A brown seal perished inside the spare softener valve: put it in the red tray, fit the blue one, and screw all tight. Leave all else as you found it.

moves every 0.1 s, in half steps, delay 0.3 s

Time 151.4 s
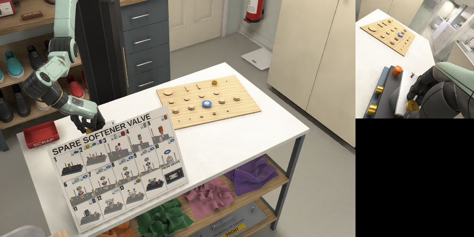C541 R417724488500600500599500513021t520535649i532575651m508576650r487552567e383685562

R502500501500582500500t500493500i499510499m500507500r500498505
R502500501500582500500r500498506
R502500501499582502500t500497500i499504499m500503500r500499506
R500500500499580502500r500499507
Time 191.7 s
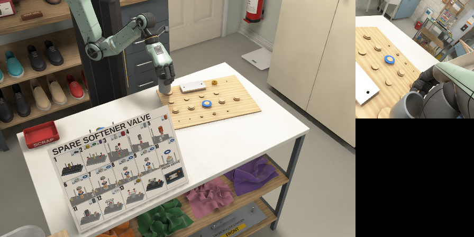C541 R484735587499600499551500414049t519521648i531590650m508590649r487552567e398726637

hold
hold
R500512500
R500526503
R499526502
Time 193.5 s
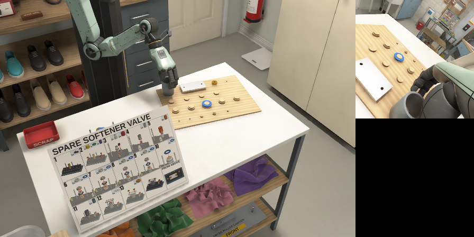C541 R486743591500600500552500414067t519513648i531599650m508599650r487550571e395727640

R488458480t500507500i500495500m500496500
R472454455t500506500m500495500
R458460433500502500500t500505500i500495500m500495500
R451472420t500501500i500499500m500499500
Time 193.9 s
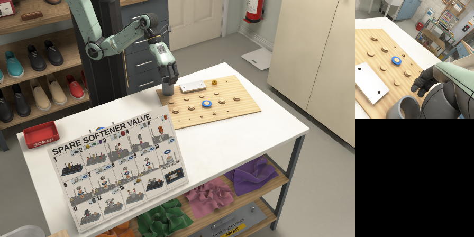C541 R486736590500600500552500414067t519513648i531599650m508599650r487549579e398726639

R449480413t501508499i499496499m500497499r500500498
R449484413t500501500i500498500m500498500r500501500
R448484415500502500500t500504500i500497500m500497500
R446484413t500497501i500500501m500499501r500500501
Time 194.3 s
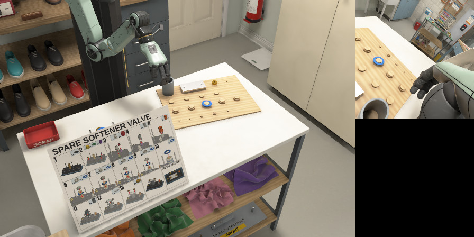C541 R476728575500600500551500414056t519519648i531594650m508594650r487548580e400725634

R446484413499502502500
R446484413i500501500
R449484413
R449484413
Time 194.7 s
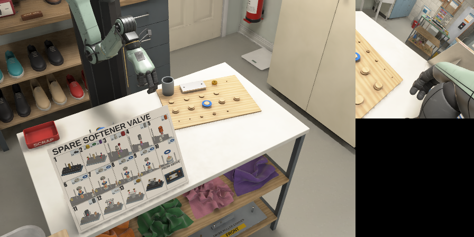C541 R464724555500600501550500414051t520521649i531592650m508592650r487549580e399724626

R448484415497502500500
R446484413
R446484413500502500500
R446486413
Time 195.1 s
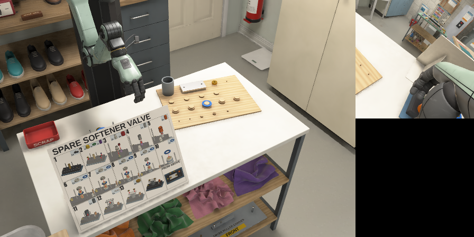C541 R453721536500600501550501413053t520520649i531592650m508592650r487548580e399721615

R448494412497502500500
R448500412497502500500
R448502418
R451502420498502499500
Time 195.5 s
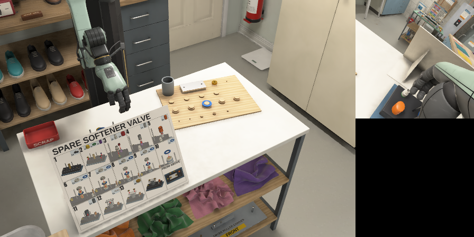C541 R440718516500600501549501413053t520520649i531592650m508592650r487548580e397716602

R463502437
R475502457497502500500
R486502479
hold
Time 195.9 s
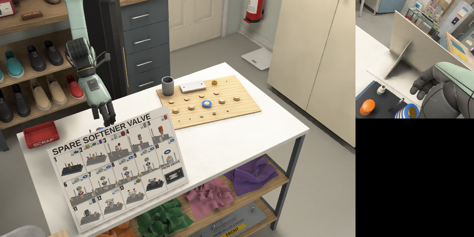C541 R429718498500600501548501412053t520520649i531592650m508592650r487548580e393711591

hold
hold
R500522500
R502546501
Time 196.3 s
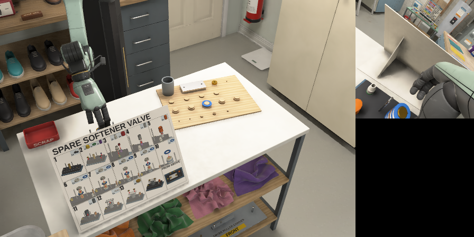C541 R427719494500600500548500412053t520520649i531592650m508592650r487548580e392709588

R502552501
R500546500t500502500i500498500m500497500
R500528500500500500500t500506500i500495500m500494500
Rt500509500i500491500m500491500
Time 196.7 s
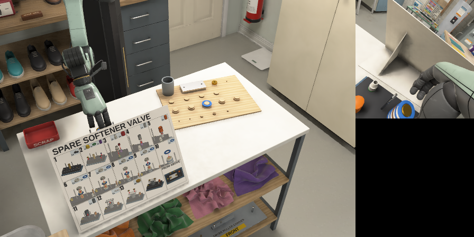C541 R427725494500600500548500412053t520520649i531592650m508592650r487548580e392711590

R500500500t500511500i500490500m500494500
R500500500t500504500i500495500m500494500
Rt500501499i500499500m500498499
Rt500510498i499496499m500494498r500500498
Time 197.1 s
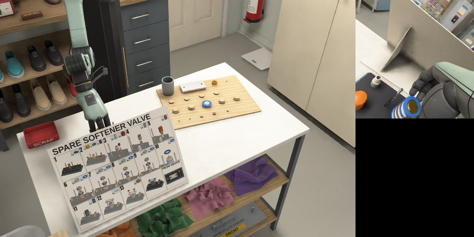C541 R427730494500600500548500412041t520526649i531586650m508585650r487548580e391712592

R500498500t501520495i499491498m500490496r500500496
R500482500t502527493i498488497m500487496
R500462500r500500496
R500448500t502526493i498488497m500486495r500500497
R505446504r500500497
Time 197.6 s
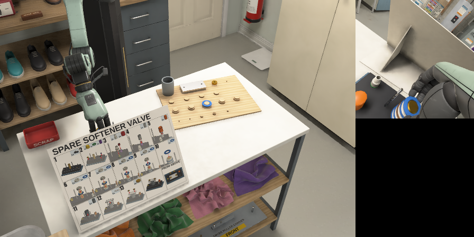C541 R427730494500600500548500412037t520527649i531583650m508584650r487548578e391712592

R525452523r500500497
R549466544i499488497r500501497
R568488562
R577510570r500501497
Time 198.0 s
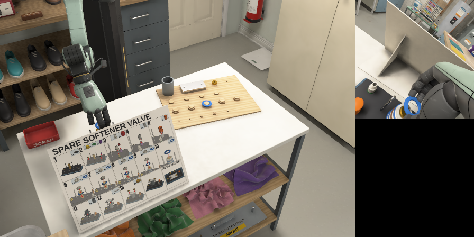C541 R427720494500600500548500412035t520528648i531582650m508584650r487548574e392710589

R579526571
R577532570
R576536568r500501498
R573540569
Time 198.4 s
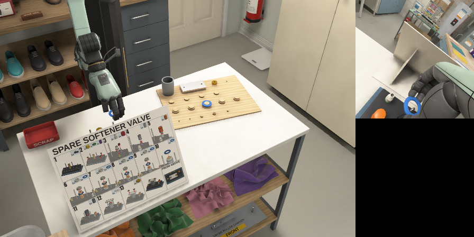C541 R441717507500600500548500412035t519528648i531582650m508584650r487550570e398712595

R573544569
R574546567
R574546567
R572546567
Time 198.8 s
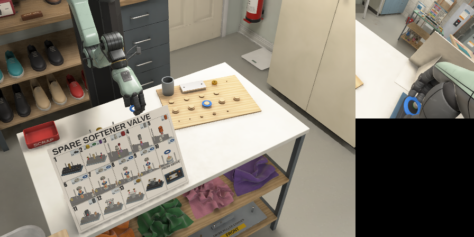C541 R458725522500600500548500412035t519528648i531582650m508584650r487550568e403717606

R572544567
R573544566
R571542565t503526493r499501500
R565542560
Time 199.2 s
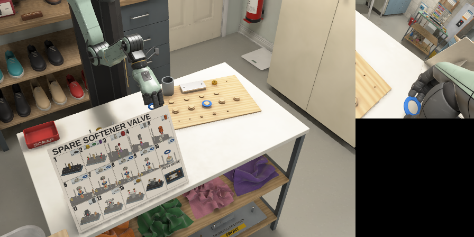C541 R475735537500600500548500412035t519528648i531582650m508584650r487551567e406720617

R549532547
R533520532
R516510515
hold
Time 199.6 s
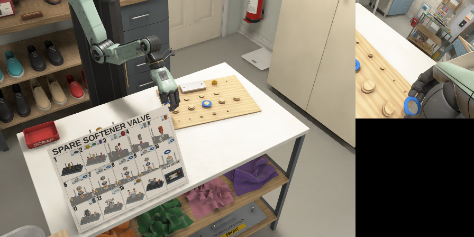C541 R491745552499600500548500412035t519528648i531582650m508583650r486551567e409721623

R500500500
hold
R500502500
R502520501
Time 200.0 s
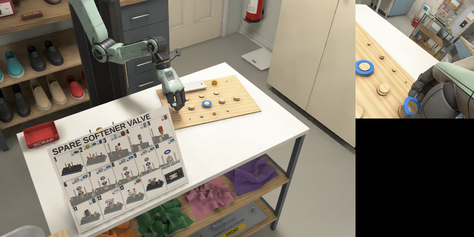C541 R495748556500600500548500412035t520528648i531582650m508583650r486552567e410721625

R502536501
R502534501t504526493
R500524500t503519496i498491498m499489497
R500512500t501507499i499497499m500496499
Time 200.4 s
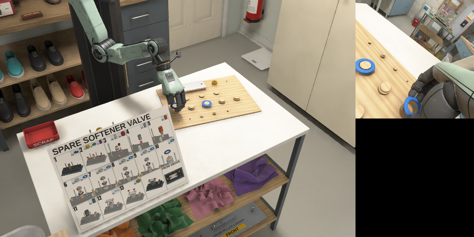C541 R495751556500600500548500412035t520528648i531582650m508583650r486552567e409721625

R499506502t499500500i500501500m500501500
Rt499500500
R500500500t499500500i500501500m500501500
Rt500500499i500501500m500501500
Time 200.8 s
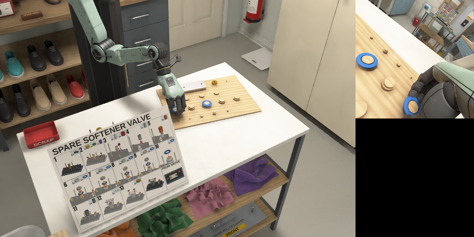C541 R496755556500600500548500412037t520527649i531582650m508583650r486552567e408722626

Rt500498500i500503500m500503500
Rt500494500i500508500m500507500r500499503
R500498500t500492500i500508500m500508499r500499506
R500486500t500495500m500505500r501499506
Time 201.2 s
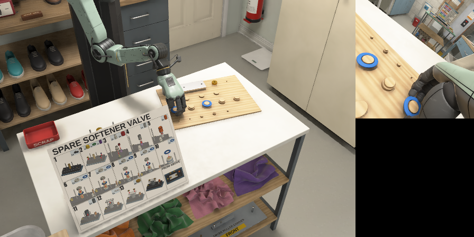C541 R496756556500600500548500412040t520526649i531584650m508586650r486552567e408722626

R498470499t500501500i499499500m500499500r501499507
R484454485m500497500r500499506
R467442468r500498505
R449442454i500499500r500499503
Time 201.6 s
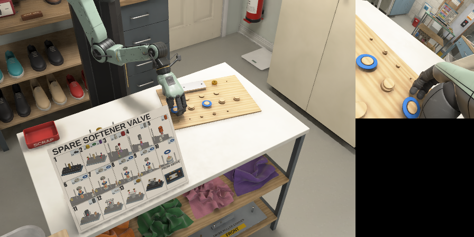C541 R496753556500600500548500412055t519519649i531592650m508593650r486550573e408722626

R438450446m500499500
R435456440r500500501
R433458439
R433460439
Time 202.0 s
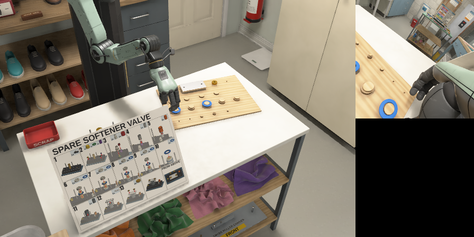C541 R487741548500600500548500412049t520522649i531590650m508590650r487548579e408721623

R432458438
R432458438
R433460439
R433460439
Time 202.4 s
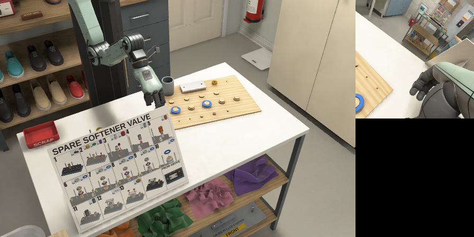C541 R472732535500600500548500412048t520522649i531590650m508590650r486548580e406720616

R433460439
R432464438
R430470437
R427482434
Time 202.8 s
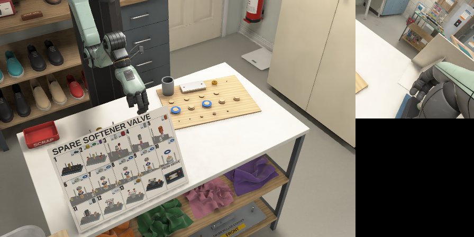C541 R457723521500600500548500412048t520522649i531590650m508590650r486548580e403717606

R426496433
R430504437
R437504442
R449502454
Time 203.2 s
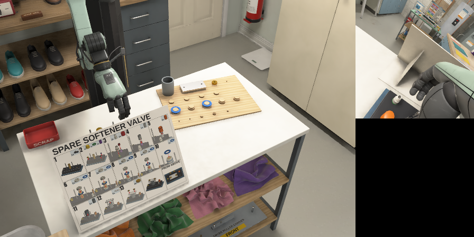C541 R441718507500600501548500412048t520522649i531590650m508590650r486548580e399713596

R465502470
R483500483
hold
hold
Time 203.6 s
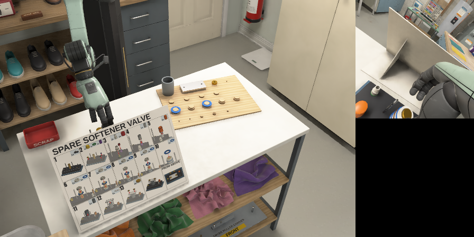C541 R428719495500600501548501412048t520522649i531590650m508590650r486548580e393710589

hold
R499516502
R499530502
R500540500
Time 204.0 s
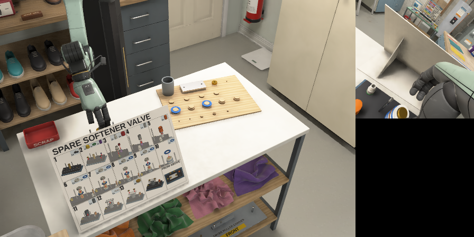C541 R427719494500600500548500412048t520522649i531590650m508590650r486548580e392709587

R502542501
R500540503
R500530500t500502500i500498500m500498500
R500518500t500505500i500495500m500495500
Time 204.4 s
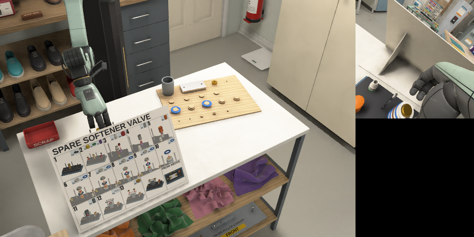C541 R427725494500600500548500412048t520522649i531590650m508590650r486548580e392711590

R500508500t500509500i500491500m500492500
Rt500511500i500490500m500490500
Rt500502500i500499500m500499500
Rt500508498i499498499m500497498r500500498
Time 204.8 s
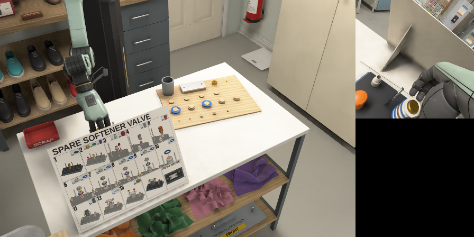C541 R427731494500600500548500412043t520525649i531586650m508587650r486548580e391713593

Rt501517495i499494498m500494497r500500496
R500496500t502522494i499490497m500490496
R500478500r500500496
R500458500t502521494i499489497m499488496r500500497
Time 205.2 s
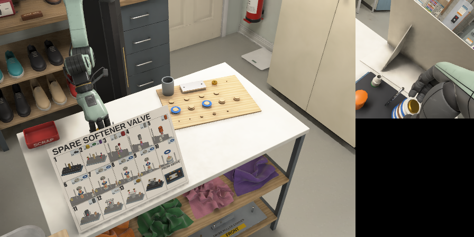C541 R427731494500600500548500412034t520529649i530582650m508583649r486549579e391713593

R500444500t501515497i499493499m499492498r500500497
R503442502t501516496i499492499m499491498r500501497
R520450523500494500500t501514497i499493499m500492498r500501497
R540466550502486501500r500501497
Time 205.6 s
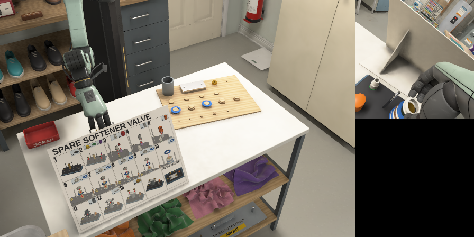C541 R427725494500600500548500412031t520531648i531581649m508582649r487549574e391712591

R555488569502484501500t501516496i499492498r500501497
R563510578500482500500t502518496i499491498m500490497r500501497
R566524581500482500500t502520494i499490497m500489496r500501498
R564530580503482500500t502522494r500501499
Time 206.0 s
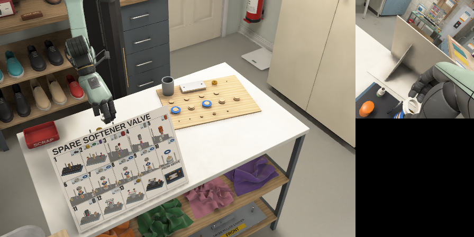C541 R433715501500600500553500415032t519531648i531581650m508582650r486550570e394710590

R563534578503482500500m499489496r500501499
R561536577501482498500
R561538577501482498500
R561538577500482500500
